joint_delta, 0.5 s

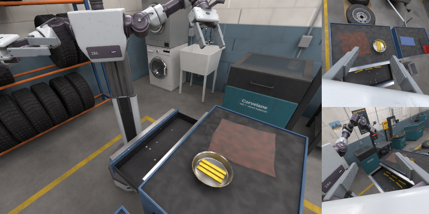R joints 67 44 -35 99 -62 49 -110, 472 -65 669, -23 97 -9, 97 22 -6, 104. L joints 31 115 -6 130 -66 0 -25, 425 486 627, 67 17 -73, 39 -91 14, 86. Torso joints 927. Camera 998 252 768, -82 4 -58, 8 100 -4

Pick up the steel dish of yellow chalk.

R500500501501500500501500 L416337438459556290294486
